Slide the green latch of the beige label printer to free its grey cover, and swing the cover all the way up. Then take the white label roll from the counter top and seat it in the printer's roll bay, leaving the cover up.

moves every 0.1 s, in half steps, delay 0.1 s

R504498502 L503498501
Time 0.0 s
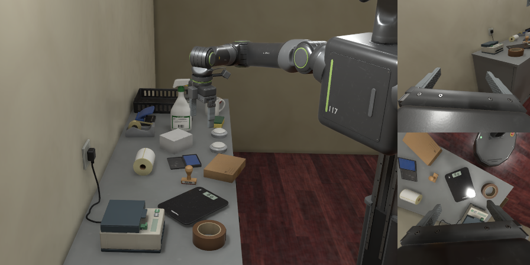C523 R504651628500600500548500412110e543608689 L549694434414507550549530582110e638659459

R504498500
R505502492494500499500
R509506480488502496500
R513508468481504493500
R517508452474504488500
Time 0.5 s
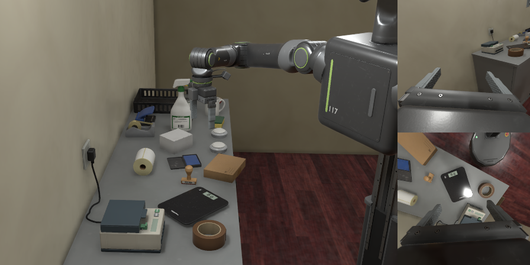C523 R505652625503600494547493412110e543609689 L549694434414507550549530582110e638659459

R520508438465506486500
R521504425458510482500
R524498414451512479500
R522486403444516476500
R518474398439520470500
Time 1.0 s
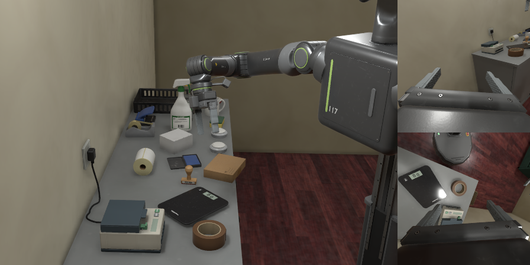C523 R510653604516588456535453419110e544618687 L549694434414507550549530582110e638659459

R513458397433526465500
R501442400429532460500
R485428410428536453500
R468420423426540447500
R448418441425544438500
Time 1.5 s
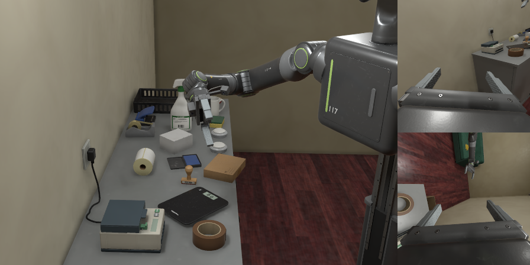C523 R509639578520535408489408463110e547634681 L549694434414507550549530582110e638659459

R429424460424548430500
R412438480425550420500
R400462499426546410500
R399492512426542402500
R404526516426536395500
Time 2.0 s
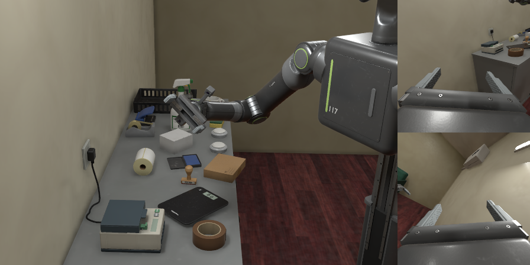C523 R486624571474467409427444540110e555655668 L549694434414507550549530582110e638659459

R416560513426530391500
R432590505425524389500
R449614494427522390500
R463630483434518393500
R475636476444518401500
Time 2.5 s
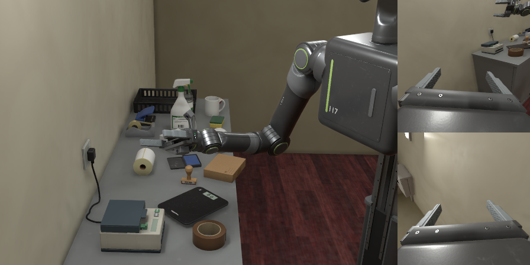C523 R466646571419475447444560557110e570674642 L549694434414507550549530582110e638659459

R484636475455518407500
R492626477466518417500
R498616482476520425500
R502606492482522431500
R506594498489524438500
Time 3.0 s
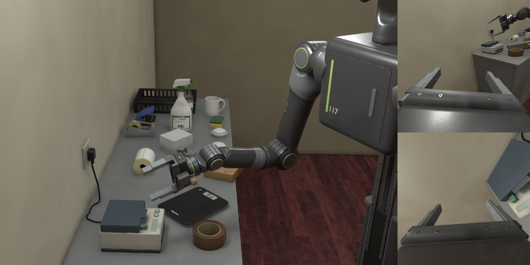C523 R463681564412530463519593531110e574678623 L549694434414507550549530582110e638659459

R509582506495526444500
R513570513498526449500
R517558515500528455500
R520548516502528458500
R521538518504526465500
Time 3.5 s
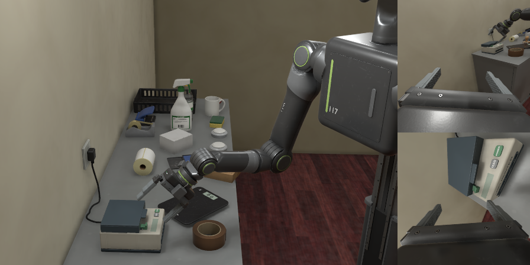C523 R466701566430569482567573515110e567677615 L549694434414507550549530582110e638659459

R519530519504522469500
R521524518504520473500
R518518517503520479500
R516512514503516482500
R514508510503512486500
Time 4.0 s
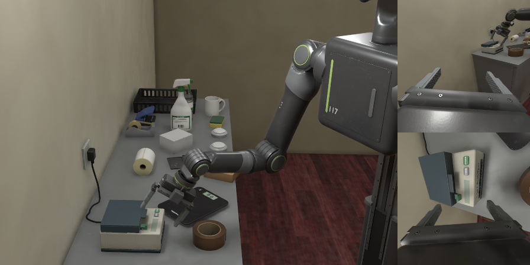C523 R471709570448585497585552501110e562675611 L549694434414507550549530582110e639659459

R510506508504510491500
R508502505
R504500502501502497500
hold
hold
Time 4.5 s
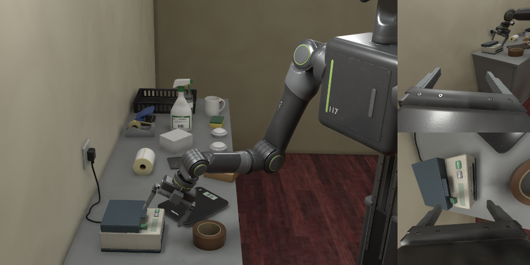C523 R473710571453588502588547497110e560674609 L549694434414507550549530582110e639659459

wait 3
R502498506
hold
hold
R501498502
hold
R501498502498500501460
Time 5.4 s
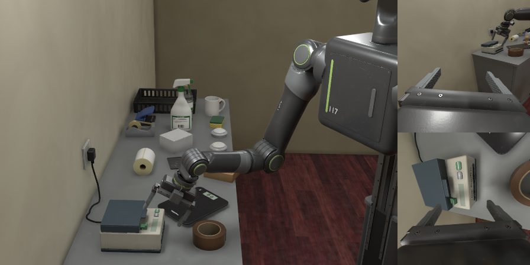C523 R473710571453588502588547497110e560674609 L549694434414507550549530582110e639659459

R494504499498500501460
R488510493500498500460
R484514494
R483520496
R484520501500500500466
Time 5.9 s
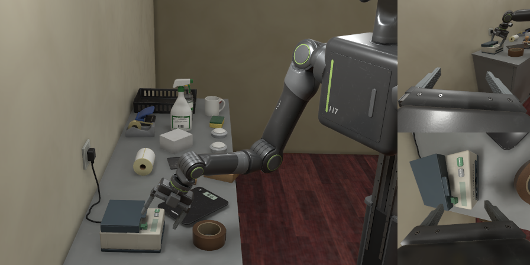C523 R470712570453588501588547498091e558673608 L549694434414507550549530582110e639659459

R486520504
R490520504
R492520503
R494518502
R497516502
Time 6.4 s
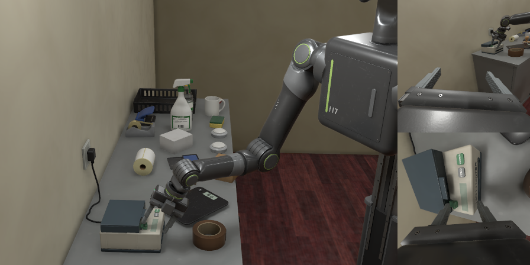C523 R467719570453588502588547498064e555672608 L549694434414507550549530582110e639659459

R499510503
hold
hold
R501498502500500500493
hold
hold
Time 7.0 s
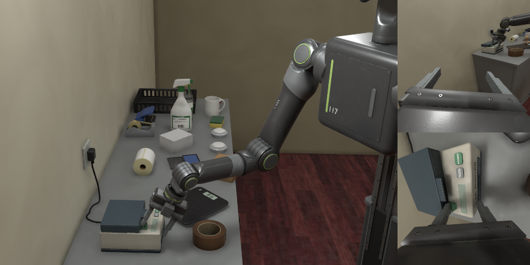C523 R466720570453588502588547498064e555672608 L549694434414507550549530582110e639659459

hold
R502500503498500501492
R504500502
R502502503499500503490
hold
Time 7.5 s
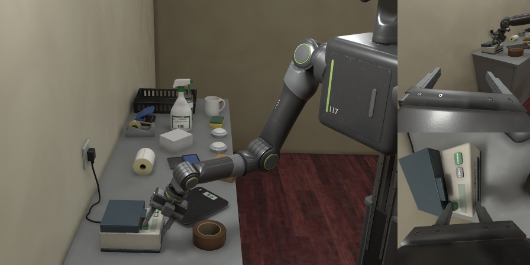C523 R467720570452588501588548498050e555672608 L549694434414507550549530582110e639659459

R502504503499500503500
R502504503500500504500
R502504503500500504493
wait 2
R502500503501500502500
R502498503500500500515
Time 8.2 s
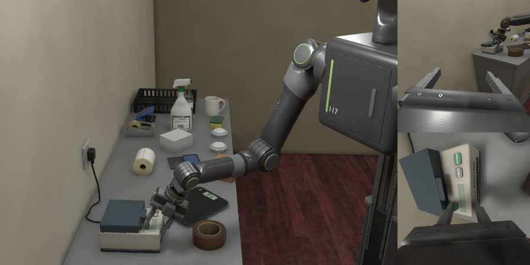C523 R467720570452588501588548498049e556672608 L549694434414507550549530582110e638659459

R502498503500500500500
hold
hold
R501496502
R503492501497504499500
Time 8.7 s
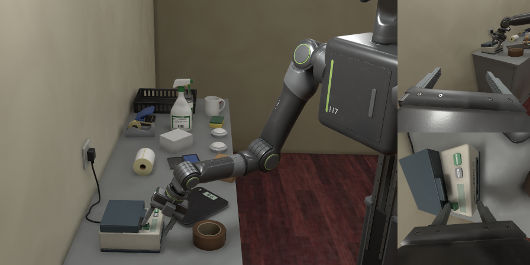C523 R467720570452588501588548498064e556672608 L549694434414507550549530582110e639659459

R506486501494508502500
R511476502489514505500
R518468503484522505500
R515468505480526506500
R507476507477528505500
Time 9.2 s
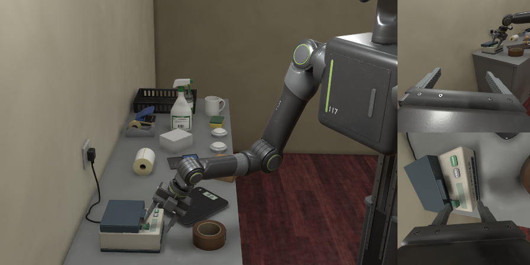C523 R469715570450587500586549484064e559673609 L549694434414507550549530582110e639659459

R499488510477530505500
R495494510480530506500
R494496513480528506500
R495496515478528507500
R494494513478528507500
